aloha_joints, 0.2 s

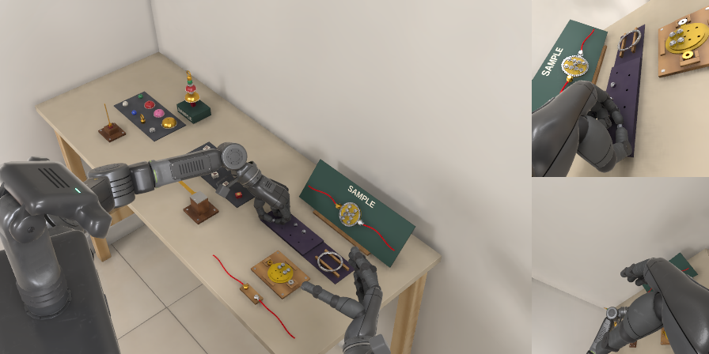R joints 34 28 -17 108 -77 48 -127, 467 -49 346, -28 94 17, 96 29 -5, 96, tips 15 -12 123, 21 106 124, 4 106 125, -13 107 122, -28 104 102. L joints 41 52 -35 66 94 -58 -55, 541 395 4, 6 -6 -100, -71 70 -9, 0, tips 17 -34 106, 19 -54 108, 6 -43 73, -10 -40 66, -21 -39 59. Torso joints 279. Camera 115 -667 1228, 26 69 -68, 92 -39 -4
[0.708, 0.915, -0.619, 1.159, 1.638, -1.018, -0.966, 0.00, 0.017, -0.034, 0.106, 0.019, -0.054, 0.108, 0.006, -0.043, 0.073, -0.010, -0.040, 0.066, -0.021, -0.039, 0.059, 0.593, 0.493, -0.296, 1.885, -1.352, 0.830, -2.214, 1.00, 0.015, -0.012, 0.123, 0.021, 0.106, 0.124, 0.004, 0.106, 0.125, -0.013, 0.107, 0.122, -0.028, 0.104, 0.102, 0.279]

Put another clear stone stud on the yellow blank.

[0.707, 0.915, -0.619, 1.157, 1.638, -1.018, -0.968, 0.00, 0.017, -0.035, 0.106, 0.019, -0.051, 0.107, 0.007, -0.043, 0.071, -0.010, -0.040, 0.063, -0.021, -0.039, 0.056, 0.594, 0.493, -0.296, 1.885, -1.352, 0.830, -2.213, 1.00, 0.015, -0.012, 0.123, 0.021, 0.106, 0.124, 0.004, 0.106, 0.125, -0.013, 0.107, 0.122, -0.028, 0.104, 0.102, 0.279]
